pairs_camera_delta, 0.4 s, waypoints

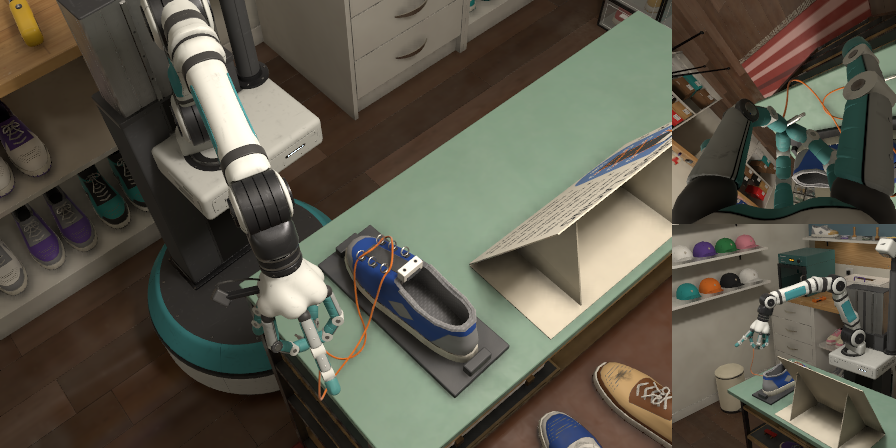R -39 177 1064, 23 81 54, 76 -49 43, 2, tips 0 -8 134, 94 -30 143, 7 8 134, -6 7 134, -100 -32 140. Base. Camera 1114, -8 -58 -81

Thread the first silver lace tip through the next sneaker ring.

position x=+38 y=-41 z=+38 rotation rx=+7.2 ry=+1.2 rz=-2.7 grip=-2 thumb thumb_x=+0 thumb_y=+5 thumb_z=-4 index index_x=+0 index_y=+0 index_z=+0 middle middle_x=-4 middle_y=-5 middle_z=-4 ring ring_x=+3 ring_y=-3 ring_z=-3 little little_x=-1 little_y=+0 little_z=-1 | base forward=+0 left=+0 turn_left=+0.0
